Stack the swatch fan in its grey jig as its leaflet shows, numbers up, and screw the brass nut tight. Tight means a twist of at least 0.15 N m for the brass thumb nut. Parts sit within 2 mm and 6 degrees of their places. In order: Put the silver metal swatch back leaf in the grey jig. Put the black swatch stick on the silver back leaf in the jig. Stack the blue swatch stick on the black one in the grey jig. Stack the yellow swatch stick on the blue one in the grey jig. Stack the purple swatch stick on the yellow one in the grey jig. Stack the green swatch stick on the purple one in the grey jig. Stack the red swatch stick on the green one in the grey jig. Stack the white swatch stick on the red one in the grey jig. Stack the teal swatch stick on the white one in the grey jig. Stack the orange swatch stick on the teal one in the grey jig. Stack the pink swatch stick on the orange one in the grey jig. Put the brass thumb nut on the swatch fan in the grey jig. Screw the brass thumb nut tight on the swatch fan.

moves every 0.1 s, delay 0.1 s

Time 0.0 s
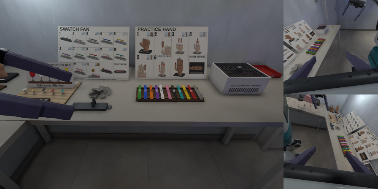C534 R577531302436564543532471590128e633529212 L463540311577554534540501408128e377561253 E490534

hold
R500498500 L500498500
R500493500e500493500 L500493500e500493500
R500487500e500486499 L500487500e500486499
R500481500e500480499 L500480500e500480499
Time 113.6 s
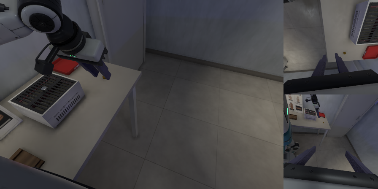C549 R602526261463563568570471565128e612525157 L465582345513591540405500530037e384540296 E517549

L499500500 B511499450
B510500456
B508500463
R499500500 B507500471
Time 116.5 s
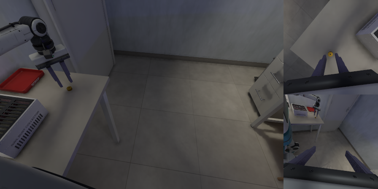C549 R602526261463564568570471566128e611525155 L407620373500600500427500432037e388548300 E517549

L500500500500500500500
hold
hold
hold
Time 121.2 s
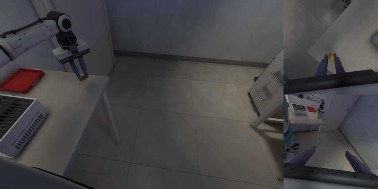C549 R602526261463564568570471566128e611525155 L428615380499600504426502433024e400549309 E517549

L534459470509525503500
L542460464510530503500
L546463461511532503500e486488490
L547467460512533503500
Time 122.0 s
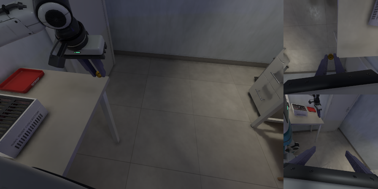C549 R602526261463564568570471566128e611525155 L461586351507593536401503511024e388541301 E517549

L520491483504514501500
L513495490503509501500
L506498495
hold
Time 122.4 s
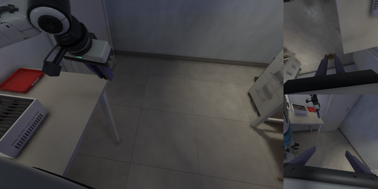C549 R602526261463564568570471566128e611525155 L469582344512591540404500529024e389540303 E517549

L500500500500501500500
hold
hold
hold
B499500504
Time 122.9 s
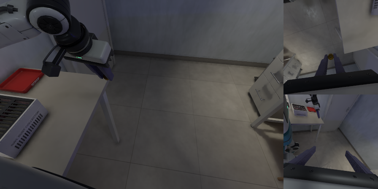C549 R602526261463564568570471566128e611525155 L469582344512591540405500530024e389540303 E517549

B498500511
B496500519
B494500526
B492500533
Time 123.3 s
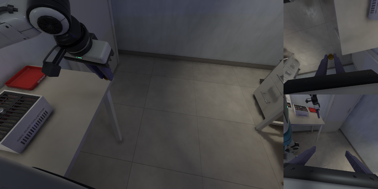C549 R602526261463564568570471566128e610525154 L469582344512591540405500530024e390540304 E517549

R499500500 B491500541
L499500500 B490499548
R500500501 L499500500500499500500 B489499553
B487499559
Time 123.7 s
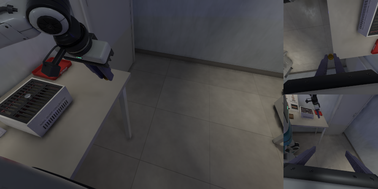C549 R602526261463564568570471566128e610525153 L469582344512591540405500530024e391540305 E517549

B486499564
R499500500 L499500500 B485499569
B484499573
B483499577
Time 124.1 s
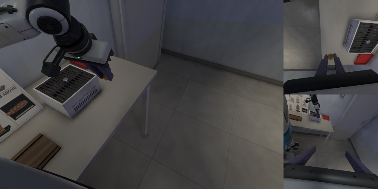C549 R602526262463564568570471566128e610525153 L469582344512591540404500529024e392540306 E517549

B483499579
B483499581
B482499582
B482499583
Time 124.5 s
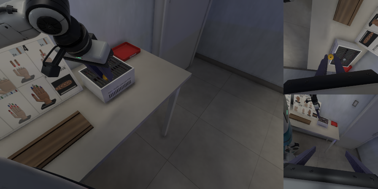C549 R602526262463564568570471566128e610525153 L469582344512591540404500529024e392540307 E517549

B482498583
B482498582
B482499580
B483499577
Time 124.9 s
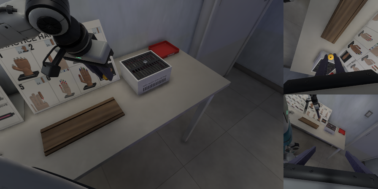C549 R602526262463564568570471566128e610525153 L469582344512591540404500529024e392541307 E517549

B484499575
B485499571
B486499567
B487499562
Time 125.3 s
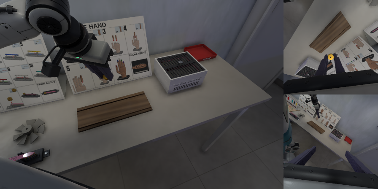C549 R602526262463564568570471566128e610525153 L469582344512591540404500529024e392541306 E517549

B488499556
B489500550
B490500544
B492500537
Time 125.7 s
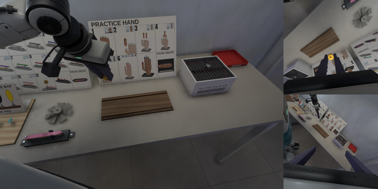C549 R602526262463564568570471566128e610525154 L469582344512591540404500529024e391541305 E517549

L501500500 B493500529
R501500499 B495500522
B497500515
L501499500 B499500507
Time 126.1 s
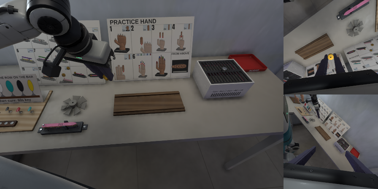C549 R602526261463564568570471566128e611525155 L469582344512591540404500529024e390541304 E517549

R501500500
hold
hold
hold
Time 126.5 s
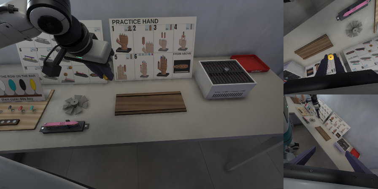C549 R602526261463564568570471566128e611525155 L469582344512591540404500529024e390540303 E517549

L496501499499496500500
L491503497498490500500
L483506495497484501500
L476509493496477501500
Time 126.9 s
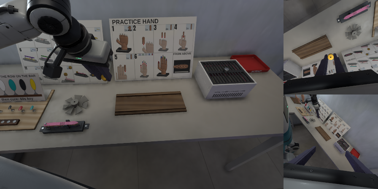C549 R602526261463564568570471566128e611525155 L466583343508591540402500519024e390541303 E517549

L468511490494469500500
L462513487492462499500
L456515484492456498500
L452517482491452497500
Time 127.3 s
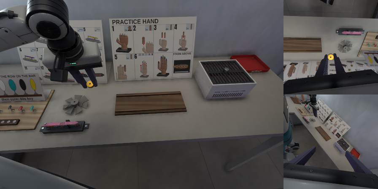C549 R602526261463564568570471566128e611525155 L452588338491595530405501470024e387541301 E517549

L450518481492450495500
L451518480493450493500
L452517479495450492500
L453517479497451492500
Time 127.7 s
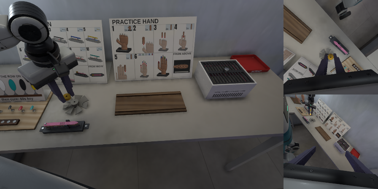C549 R602526261463564568570471566128e611525155 L430596330485599508451500413024e378541289 E517549

L458516481498454492500
L463514483499459492500
L470511485501466493500
L476509488502473495500e491488465
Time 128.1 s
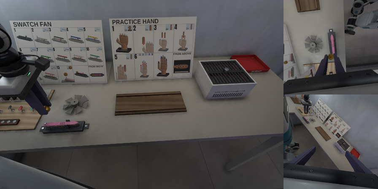C549 R602526261463564568570471566128e611525155 L412603322495600499516500401024e367534269 E517549

L484506492501482497500
L490504496501489498500
L494503497500494499500
L498500499500498500500
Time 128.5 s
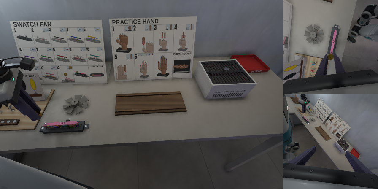C549 R602526261463564568570471566128e611525155 L406606319500600500540500408024e364530257 E517549

hold
hold
hold
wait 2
L501511499500498500500
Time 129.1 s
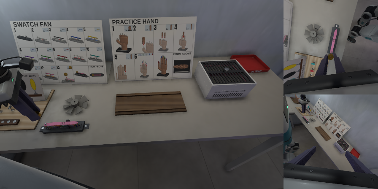C549 R602526261463564568570471566128e611525155 L406606319500600500541500409024e364530257 E517549

L502521498500495500500
L502525499500493500500
L502523499500494500500
L501516499501496500500
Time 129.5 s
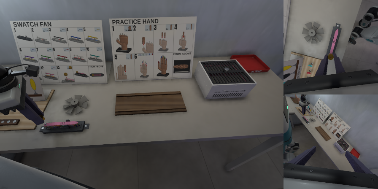C549 R602526261463564568570471566128e611525155 L406613318500600500546500411024e364530258 E517549

L500508500
L500504500
L500503500
L500503500
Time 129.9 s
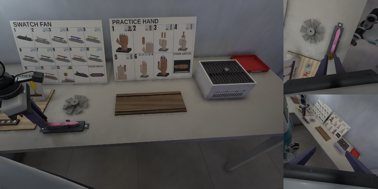C549 R602526261463564568570471566128e611525155 L407618318500600501550501413024e364531259 E517549

L500502500
L500502500
L500502500
hold
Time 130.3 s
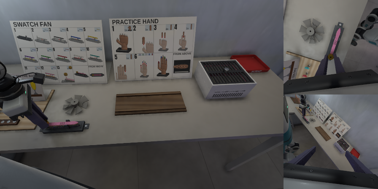C549 R602526261463564568570471566128e611525155 L407619318500600500550501413024e364531259 E517549

hold
L500501500499524500500
L500501500499548500500
L500501500500556500500
L500501500500556500500
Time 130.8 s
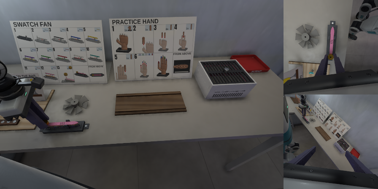C549 R602526261463564568570471566128e611525155 L407619318500600500517500401024e365531259 E517549

L500501500500556500500
L500501500500557500500e500503500
L500501500500557500500
L500501500500556500500
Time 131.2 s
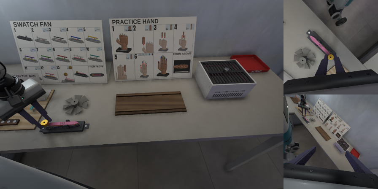C549 R602526261463564568570471566128e611525155 L407619318500600501437500422024e364530259 E517549

L500501500500556500500
L500501500500557501500
L500501500500557501500
L500501500500556500500
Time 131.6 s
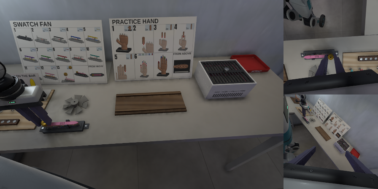C549 R602526261463564568570471566128e611525155 L407619318500600501400500496024e364530259 E517549

L500501500500556500500
L500501500500556501500e499504500
L500501500500557501500
L500501500500557500500
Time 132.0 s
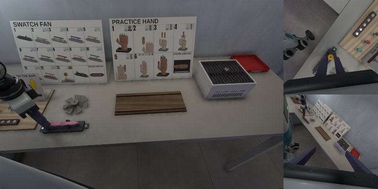C549 R602526261463564568570471566128e611525155 L407619318500600500431500572024e364531259 E517549

L499501500500556500500
L499501500500556500500
L499501500500557500500
L500501500500557500500
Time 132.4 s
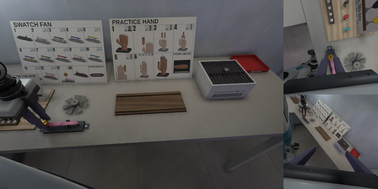C549 R602526261463564568570471566128e611525155 L407619318500600500509500600024e364530259 E517549

L500501500500556501500
L500501499500556500500
L499501499500556500500
L499501500500556500500e500503500
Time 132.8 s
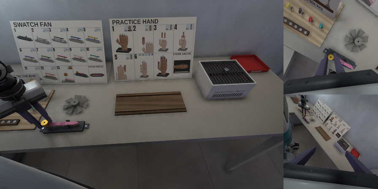C549 R602526261463564568570471566128e611525155 L407619318500600500581500558024e365530260 E517549

L499501500500557500500
L500501500500553500500
L500500500500533500500
hold
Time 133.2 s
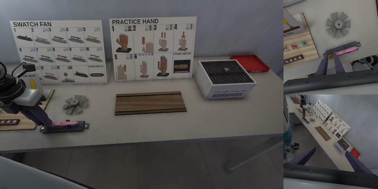C549 R602526261463564568570471566128e611525155 L407619318500600500598500480024e365530259 E517549

L500501500500502500500
hold
L500501500500500500515
L500501500500500500508
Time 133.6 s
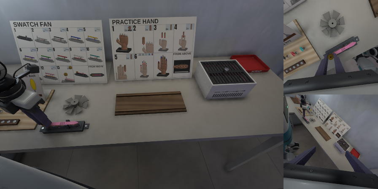C549 R602526261463564568570471566128e611525155 L407619318500600500595500469024e365530259 E517549

hold
hold
L500500500500496500500
L500499500500476500500
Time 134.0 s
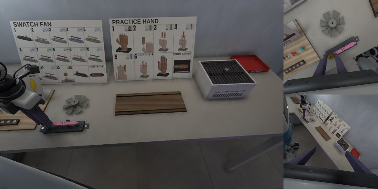C549 R602526261463564568570471566128e611525155 L407619318500600500595500470032e365530259 E517549

L500499500500455500500
L500500500500445500500
L500501500500444500500
L500500500500444500500
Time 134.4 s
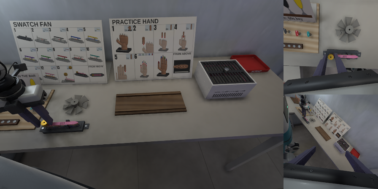C549 R602526261463564568570471566128e611525155 L407619318500600500594500535032e365530260 E517549

L500500500500443500500e499504499
L500500500500443500500
L500500501500444500500
L500500500500444500500
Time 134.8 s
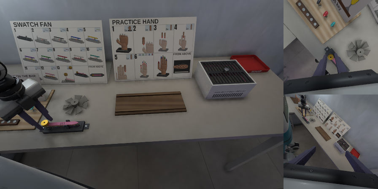C549 R602526261463564568570471566128e611525155 L407619318500600500535500594032e365531259 E517549

L500500500500444500500
L500500500500444500500
L500500500500443500500
L500500500500443500500
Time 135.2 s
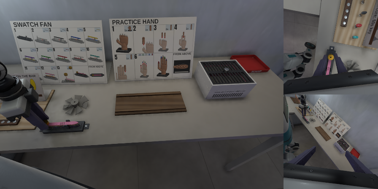C549 R602526261463564568570471566128e611525155 L407619318500600500453500588032e365530259 E517549

L500500500500444500500
L500500500500444500500
L500500500500444500500e499504499
L500500500500444500500
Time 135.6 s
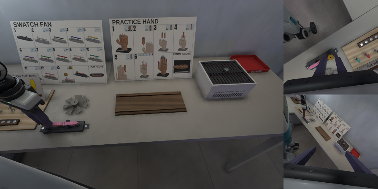C549 R602526261463564568570471566128e611525155 L407619318500600500403500523032e365530259 E517549

L500500500500444499500
L500500500500443499500
L500500500500443500500
L500500500500444500500
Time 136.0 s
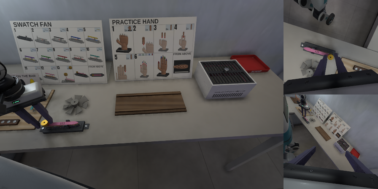C549 R602526261463564568570471566128e611525155 L407619318500600500419500442032e364531259 E517549

L500500500500444500500
L500500500500444500500
L500500500500448500500
L500500500500467500500
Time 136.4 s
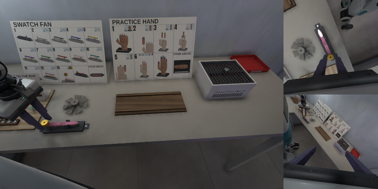C549 R602526261463564568570471566128e611525155 L407619318500600500489500401032e365530260 E517549

L500500500500488499500
hold
hold
L500500500500500500486
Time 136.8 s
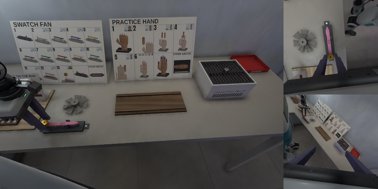C549 R602526261463564568570471566128e611525155 L407619318500600500509500400032e365530259 E517549

hold
hold
hold
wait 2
L500500500500504500500
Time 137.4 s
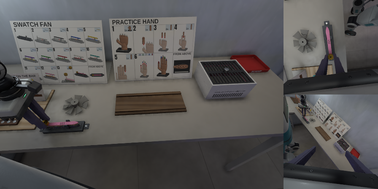C549 R602526261463564568570471566128e611525155 L407619318500600500509500400023e365530259 E517549

L500500500500524500500e500503500
L500500500500545500500
L500500500500554500500
L500500500500556500500
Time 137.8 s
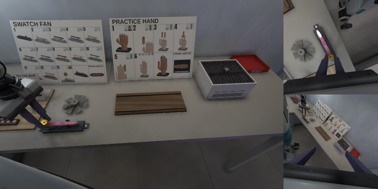C549 R602525261463564568570471566128e611525155 L407619318500600500464500407023e365530259 E517549

L500500500500556500500
L500500500500556500500
L500500500500556500500
L500500500500557500500e499503499
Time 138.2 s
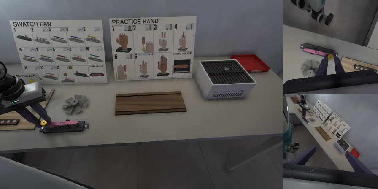C549 R602526261463564568570471566128e611525155 L407619318500600500406500465023e365530260 E517549

L500500500500557500500
L500500500500556500500
L500500499500556500500
L500500499500556500500
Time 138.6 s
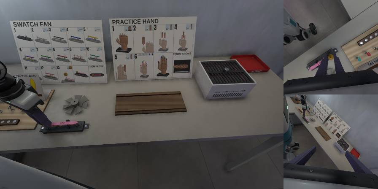C549 R602526261463564568570471566128e611525155 L407619318500600500412500547023e365531259 E517549

L500500500500556500500
L500500500500556500500
L499500500500557500500
L499500500501557500500
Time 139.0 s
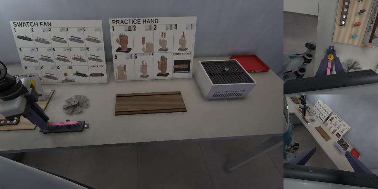C549 R602526261463564568570471566128e611525155 L407619318501600500477501597023e365530260 E517549

L499500500501556500500e500502499
L499500500501556501500
L499500500500556501500
L499500500500556501500
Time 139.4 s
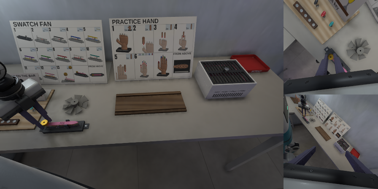C549 R602526261463564568570471566128e611525155 L407619318500600500558500581023e365530259 E517549

L499500500500557500500
L500500500500557500500
L500500500500556500500
L500500500500552500500
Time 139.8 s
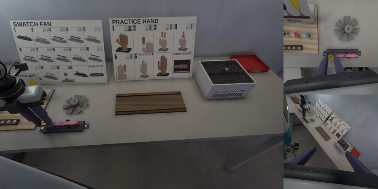C549 R602526261463564568570471566128e611525155 L407619318500600500600500510023e365530260 E517549

L500500500500533500500e499503499
hold
hold
L500501500500500500500
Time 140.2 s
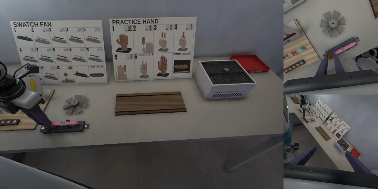C549 R602526261463564568570471566128e611525155 L407619318500600500596500471023e365531259 E517549

L500500500500500500514
L500500500500500500509
hold
hold
hold
